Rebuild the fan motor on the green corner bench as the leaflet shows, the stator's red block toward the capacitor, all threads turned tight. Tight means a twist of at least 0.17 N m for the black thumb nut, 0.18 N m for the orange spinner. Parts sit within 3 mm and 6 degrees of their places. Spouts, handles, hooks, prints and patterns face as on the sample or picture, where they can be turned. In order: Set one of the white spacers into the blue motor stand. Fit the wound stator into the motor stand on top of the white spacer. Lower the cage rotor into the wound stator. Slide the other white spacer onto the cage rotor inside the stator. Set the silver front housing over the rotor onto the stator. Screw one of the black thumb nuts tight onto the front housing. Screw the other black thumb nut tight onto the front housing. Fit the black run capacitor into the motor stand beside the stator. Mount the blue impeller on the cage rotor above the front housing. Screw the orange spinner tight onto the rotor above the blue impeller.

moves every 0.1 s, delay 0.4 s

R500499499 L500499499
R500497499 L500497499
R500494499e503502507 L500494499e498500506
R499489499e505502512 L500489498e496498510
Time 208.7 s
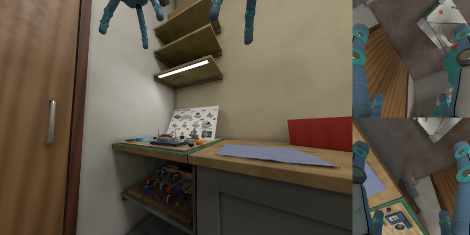C495 R531454289500600500403500524126t500427623i572500623m500572623r428500623e588418247 L472441312501600501597499476126t500573623i573500623m500427623r427500623e416412275 E514495

R499485499e504498512 L499485499e496494511
R500482499e503493510 L499482499e497490509
R500478499501500500500e502490509 L500477498e498487508
R500474499e500488508 L500474499e500485508
R500472499e499487507 L500473499e502484507
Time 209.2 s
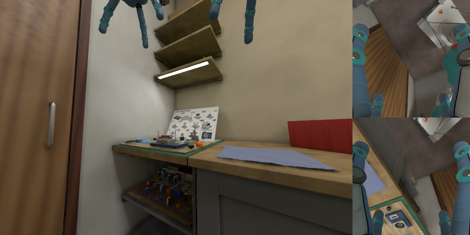C495 R531454289500600500403500524126t500427623i572500623m500572623r428500623e589422250 L473441312501600501597499476126t500573623i573500623m500427623r427500623e415415277 E514495

R500474499e498486506 L500474499e501484505
R500477499e499485505 L500476499e500483504
R499478499e499484504 L500478499e499483504
R499478499e499484504 L500478499e499483504
R500478499e499484504 L500478500e500483503
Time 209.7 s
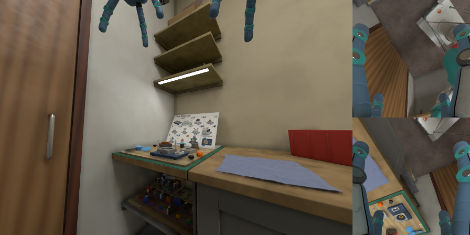C495 R531453289500600501403499524126t500427623i572500623m500572623r428500623e590426254 L472440312501600500597499476126t500573623i573500623m500427623r427500623e415418281 E514495

R500479499e500484503 L500479500e500483503
R500478499e499484503 L500478499e500483503
R500478499e499484503 L500478499e500483503
R500479499e500484503 L500479499e500483503
R500478499e499484503 L500478499e500483503
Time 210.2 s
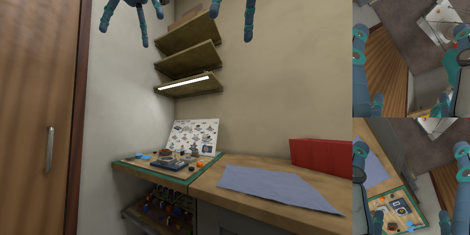C495 R531453289500600501403500524126t500427623i572500623m500572623r428500623e590431257 L473440312501600500597499476126t500573623i573500623m500427623r427500623e415421284 E514495

R500478500e499483503 L500478499e500483503
R499478500e499483503 L499478499e500482503
R499479499e499484503 L499479499e499482502
R500478499e499484503 L500478499e500481501
R500478499e499484503 L500478499e500480500
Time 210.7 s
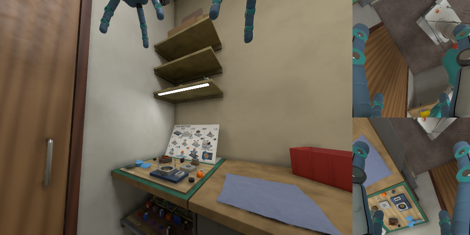C495 R531453289500600501403500524126t500427623i572500623m500572623r428500623e589434258 L473440313501600500597499476126t500573623i573500623m500427623r427500623e416423285 E514495

R500478499e499483503 L500477499e500479499
R500478499e499483502 L500478499e500480500
R500479499e500482501 L500479499e500481501
R500479499e500481501 L500479499e499481501
R500478499e500479500 L500478499e500479500
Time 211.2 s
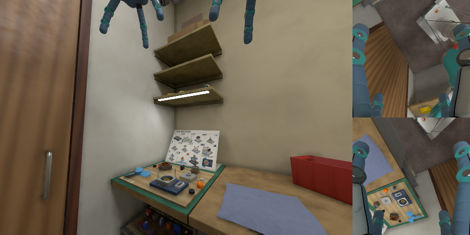C495 R531453289500600501403500524126t500427623i572500623m500572623r428500623e589435260 L473440313501600501597499476126t500573623i573500623m500427623r427500623e416423286 E514495

R499478499e500479500 L500478499e500479500
R500478499e500479500 L500478499e500479500
R500479499e500480500 L499479499e499480501
R500482499e502481500 L499482499e497482501
R500487499e502484501 L500486499e497484501
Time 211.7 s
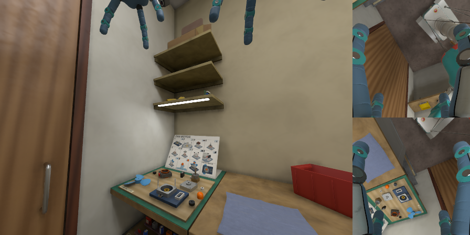C495 R531454290500600500403500524126t500427623i572500623m500572623r428500623e588437261 L473441313501600500597499476126t500573623i573500623m500427623r427500623e416425286 E514495

R500491499e501491501 L500491499e498490501
Re500497500
hold
R499498499
hold
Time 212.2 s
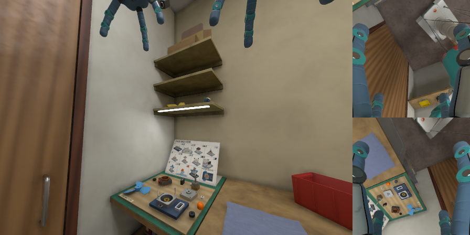C495 R531456290500600500403500524126t500427623i572500623m500572623r428500623e589437261 L473443313501600501597499476126t500573623i573500623m500427623r427500623e415425287 E514495

hold
R506504496t500504500i496500500m500496500r504500500e509499495 L502502497500492499500t500496500i496500500m500504500r504500500e496494493
R512510494t500512500i488500500m500488500r512500500e517498491 L504506496501484498500t500495500i495500500m500505500r505500500
R510508495e514499493 L503504495501488498500t500495500i495500500m500505500r505500500
R504502497t500510499i490500499m500490499r510500499 Lt500496500i496500500m500504500r504500500
Rt500507499i490500499m500490499r510500499 Lt500497500i496500500m500504500r504500500
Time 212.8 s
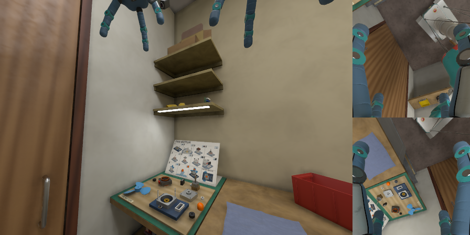C495 R531455290500600500403500524126t500427623i572500623m500572623r428500623e589437261 L473442313501600500597499476126t500573623i573500623m500427623r427500623e415424287 E514495

Rt500506500i489500500m500489500r511500500 Lt500497500i496500500m500504500r504500500
Rt500505500i488500500m500488500r512500500 Lt500497500i496500500m500504500r504500500
Rt500506500i488500500m500488500r512500500 Lt500497500i496500500m500504500r504500500
R500497498t500507500i488500500m500488500r512500500 L501498498t500497500i496500500m500504500r504500500
R500497498t500508500i489500500m500489500r511500500 L500497498t500497500i496500500m500504500r504500500
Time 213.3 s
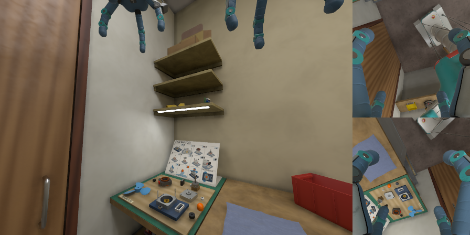C495 R535459288500600501403500524103t500442623i558500623m500558623r442500623e594437258 L474445312503600501600497491118t500566623i566500623m500434623r434500623e413423284 E514495

R500497498t500508500i495500500m500495500r505500500 L500497498t500497500i496500500m500504500r504500500
Rt500508500i496500500m500496500r504500500 Lt500497500i496500500m500504500r504500500
Rt500510500 Lt500497500i496500500m500504500r504500500
Rt500509499i484500497m500484497r516500497 Lt500497500i496500500m500504500r504500500
Rt500503500i499500500m500499500r501500500 Lt500497500i496500500m500504500r504500500
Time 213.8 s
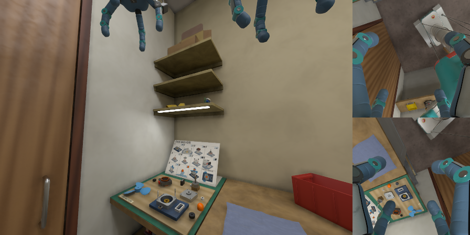C495 R535459288500600500403500524077t500451623i541500623m500541623r459500623e594436258 L474445312503600501600497491107t500561623i560500623m500440623r440500623e414423284 E514495

Rt500501500i501500500m500501500r499500500 Lt500497500i496500500m500504500r504500500
R501500500 Lt500497500i496500500m500504500r504500500
R502501501499500501500 Lt500496500i496500500m500504500r504500500
R504503502499499502500 Lt500496500i495500500m500505500r505500500
R506506504499499502500 Lt500496500i495500500m500505500r505500500
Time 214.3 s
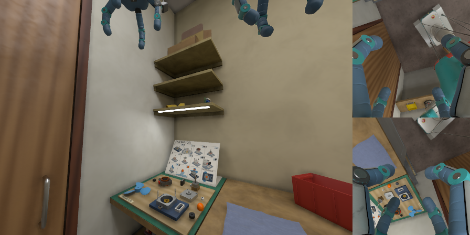C495 R535459288500600500403500524054t500463623i531500622m500531622r469500622e594436258 L474445312503600501600497491097t500557623i554500623m500446623r446500623e414423284 E514495

R509509505499498503500e510515505 Lt500497500i495500500m500505500r505500500
R511511506499498504500e513519506 Lt500497500i495500500m500505500r505500500
R513514507499498504500e515521505 L500498499t500497500i495500500m500505500r505500500
R515516508499498505500e517523504 Lt500497500i495500500m500505500r505500500
R518519508499497506500e519527503 Lt500496500i495500500m500505500r505500500
